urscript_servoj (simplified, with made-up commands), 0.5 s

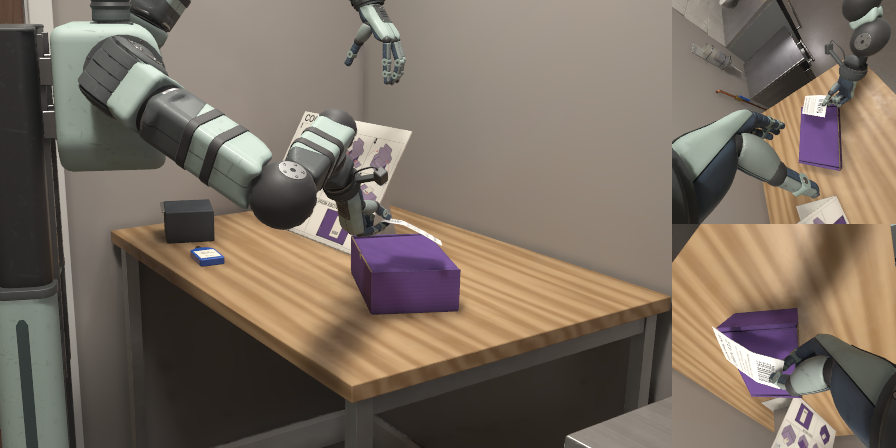R joints 52 39 123 118 65 39 115, 507 -60 928, 84 50 -22, -28 4 -96, 0, tips 12 34 104, 14 44 104, 5 38 53, -8 36 47. L joints 151 10 31 85 20 -54 -45, 512 87 1179, -22 19 -96, -63 72 29, 81, tips 13 8 104, 18 -87 105, 3 -88 105, -10 -88 102. Torso joints 760. Base. Camera 104 -1508 1307, 21 95 -25, 98 -21 1
right: servoj([0.9086, 0.6823, 2.1381, 2.0530, 1.1333, 0.6736, 2.0121])
right: rq_move(255)
right: set_thumb([0.012, 0.034, 0.104])
right: set_index([0.014, 0.044, 0.104])
right: set_middle([0.005, 0.038, 0.053])
right: set_ring([-0.008, 0.036, 0.047])
left: servoj([2.6357, 0.1748, 0.5469, 1.4889, 0.3453, -0.9427, -0.7847])
left: rq_move(0)
left: set_thumb([0.013, 0.008, 0.104])
left: set_index([0.018, -0.087, 0.105])
left: set_middle([0.003, -0.088, 0.105])
left: set_ring([-0.010, -0.088, 0.102])
set_torso([0.760])
set_base([0.000, 0.000, 0.0000])

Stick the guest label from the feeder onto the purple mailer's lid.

right: servoj([0.9718, 0.6383, 2.1211, 1.9672, 1.1672, 0.5406, 1.9969])
right: set_thumb([0.014, 0.039, 0.101])
right: set_index([0.015, 0.039, 0.102])
right: set_ring([-0.008, 0.035, 0.048])
left: servoj([2.5739, 0.2025, 0.5355, 1.5036, 0.2824, -0.8777, -0.8579])
left: rq_move(28)
left: set_thumb([0.013, 0.000, 0.105])
left: set_index([0.018, -0.082, 0.105])
left: set_middle([0.004, -0.082, 0.105])
left: set_ring([-0.010, -0.083, 0.102])
set_base([0.000, 0.000, 0.0001])
